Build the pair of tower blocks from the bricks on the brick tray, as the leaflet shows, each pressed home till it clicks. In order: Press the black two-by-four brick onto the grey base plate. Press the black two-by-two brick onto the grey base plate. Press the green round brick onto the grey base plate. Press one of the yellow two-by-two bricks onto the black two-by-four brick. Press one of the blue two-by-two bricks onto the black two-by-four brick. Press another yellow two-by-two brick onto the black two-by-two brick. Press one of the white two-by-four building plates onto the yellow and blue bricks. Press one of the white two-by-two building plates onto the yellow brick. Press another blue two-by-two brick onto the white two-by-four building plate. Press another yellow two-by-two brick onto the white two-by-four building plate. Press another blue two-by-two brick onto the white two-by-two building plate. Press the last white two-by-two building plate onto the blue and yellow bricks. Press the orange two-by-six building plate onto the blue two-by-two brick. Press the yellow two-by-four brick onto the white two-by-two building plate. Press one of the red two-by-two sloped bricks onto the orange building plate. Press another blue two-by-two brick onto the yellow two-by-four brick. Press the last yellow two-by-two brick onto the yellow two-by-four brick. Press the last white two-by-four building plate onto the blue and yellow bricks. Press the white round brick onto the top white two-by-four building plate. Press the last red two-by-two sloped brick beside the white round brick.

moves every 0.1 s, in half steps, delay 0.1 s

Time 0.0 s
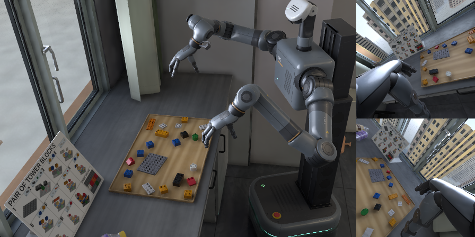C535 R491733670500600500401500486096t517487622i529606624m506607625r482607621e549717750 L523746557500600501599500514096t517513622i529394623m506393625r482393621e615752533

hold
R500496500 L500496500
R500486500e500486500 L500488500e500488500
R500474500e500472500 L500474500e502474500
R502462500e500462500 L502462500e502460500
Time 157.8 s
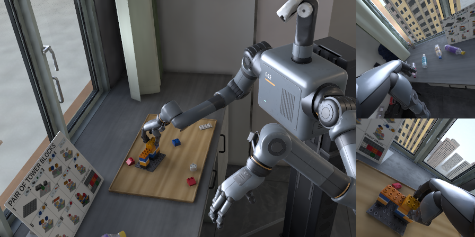C535 R450789609498600501410498544025t517526623i525567624m506567624r486543556e552741641 L522706430499600501591501541096t517513622i529394623m506393625r482393621e616712433

hold
R504516499t501518495i499491498m500491497
R502508499t500499500i500499500m500499500
R499502498i500501500m500501500
R499498498t500499500i500502500m500501500
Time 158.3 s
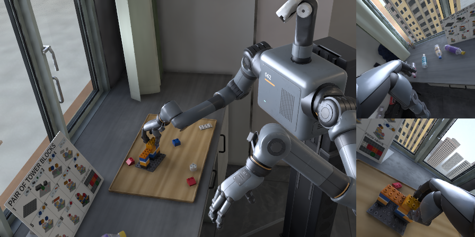C535 R450789609499600501410499544028t517523623i525568624m506568625r486543556e552741641 L521706431499600501591500541096t517513622i529394623m506393625r482393621e616712433

Rt500499500i500502500m500502500
R502492499t500498500i500502500m500502500
R502476499t500492500i501508500m500508500r500499504
R505458494500496500500t500492500i501510500m500509500r500499505
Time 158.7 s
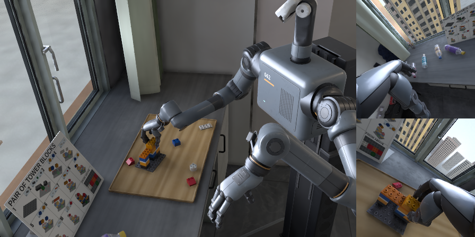C535 R450787609500600500410500544033t517521623i526571625m506571625r486543556e552741641 L521706431499600501591500541096t517513622i529394623m506393625r482393621e616712433

R520452476500486500500i501507500r500499505
R541460457500476500500i500502500r500499505e516488523
R555476442500468500500r500499505
R558492437500466500500r500499504
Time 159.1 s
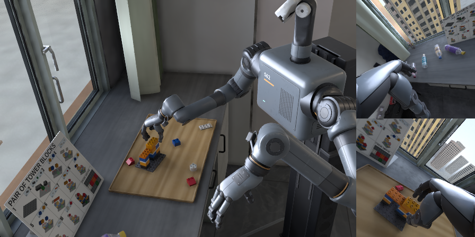C535 R456778602499600500405499533048t517514623i526579625m506579625r487541563e555739645 L521706431499600501591500541096t517513622i529394623m506393625r482393621e616712433

R558504437500466500500
R557510435500464500500
R559516434500464500500e519490513
R560520436500464500500e515490514
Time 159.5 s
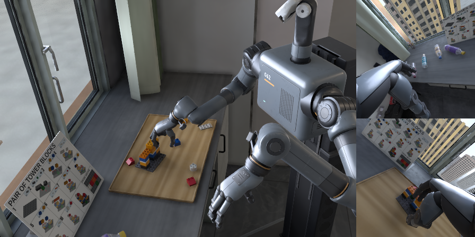C535 R468779588499600501400499507048t516514623i526579625m506579625r487540566e560738648 L521706431499600501591500541096t517513622i529394623m506393625r482393621e616712433

R560526436499464498500e514492510
R557528435499466498500e511496505
R556534436500466500500e507498503
R557540438500466500500
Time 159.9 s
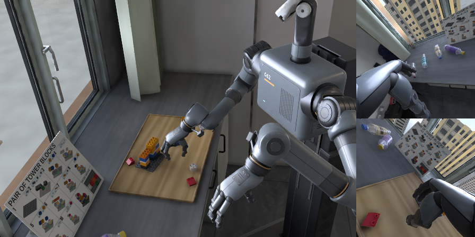C535 R481785574499600500402499481048t517514623i526579625m506579625r487540566e562737649 L521706431499600501591500541096t517513622i529394623m506393625r482393621e616712433

R551546444499470498500
R540546457497476500500
R528546470497482500500
R517540483500490500500
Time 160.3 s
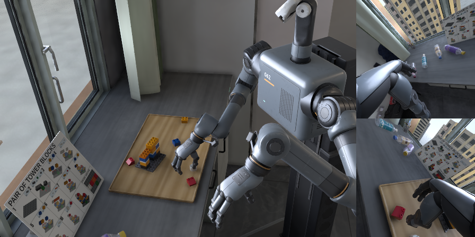C535 R491794563499600500408499461048t517514623i526579625m506579625r487540566e563738648 L521706431499600501591500541096t517513622i529394623m506393625r482393621e616712433

R507524493500496500500
R500508497
hold
hold
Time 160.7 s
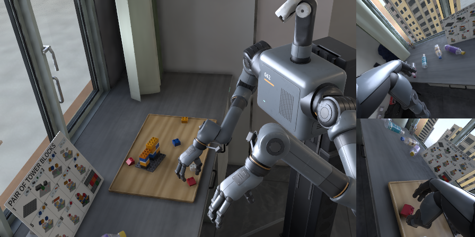C535 R492799562499600500409499458048t517514623i526579625m506579625r487540566e563739647 L521706431499600501591500541096t517513622i529394623m506393625r482393621e616712433

R498510501
R498522501
R497528500499500498500
R497526500
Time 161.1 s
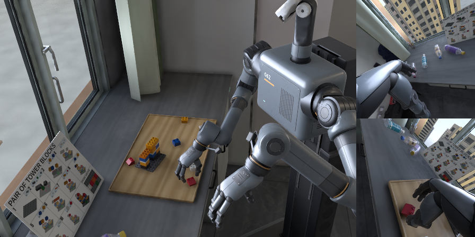C535 R492802562500600500409499458048t517514623i526579625m506579625r487540566e564740646 L521706431499600501591500541096t517513622i529394623m506393625r482393621e616712433

R492518499
R487510495
R485506493
R489506495
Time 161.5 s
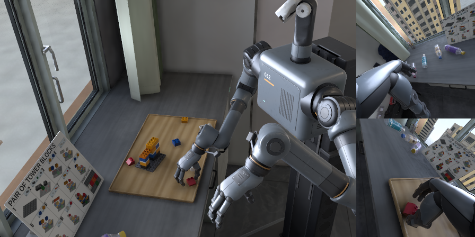C535 R490805561500600499409500458048t517514623i526579625m506579625r487540566e562741644 L521706431499600501591500541096t517513622i529394623m506393625r482393621e616712433

R492504496
R492500496
R500494500
R507490503
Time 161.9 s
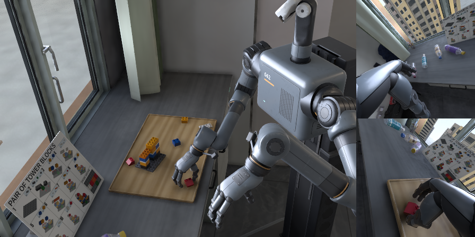C535 R488806560500600499409500458048t517514623i526579625m506579625r487540566e561741643 L521706431499600501591500541096t517513622i529394623m506393625r482393621e616712433

R509482506
R508476504
R504482502
hold
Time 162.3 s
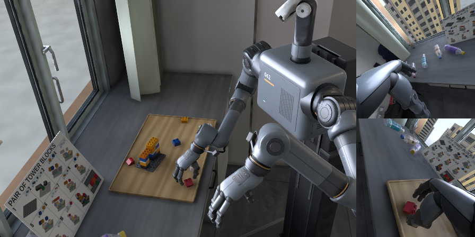C535 R490802561500600499409500458048t517514623i526579625m506579625r487540566e562740645 L521706431499600501591500541096t517513622i529394623m506393625r482393621e616712433

hold
R500500500
R500500500500502500500t500503500i500497500m500497500
R500508500500504500500t500505500i500495500m500495500
R499518498502504499500t500505500m500495500e498506494
